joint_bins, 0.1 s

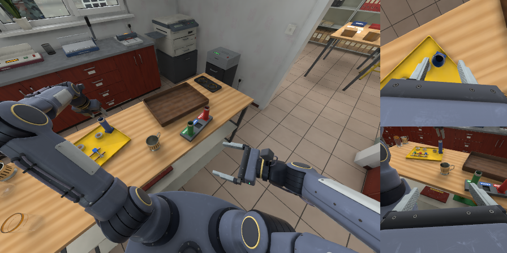R joints 5 -14 -7 148 63 55 43, 270 -74 242, 31 88 -36, 95 -29 12, 110. L joints 50 27 13 70 -16 52 -18, 480 607 162, 33 12 -94, 32 -95 -1, 62. Torso joints 437. Base. Camera 47 13 686, 62 9 -78, 15 -99 0

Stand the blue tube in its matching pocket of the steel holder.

128 128 128 128 128 128 128 255 129 129 128 128 128 127 127 143 128 128 128 128
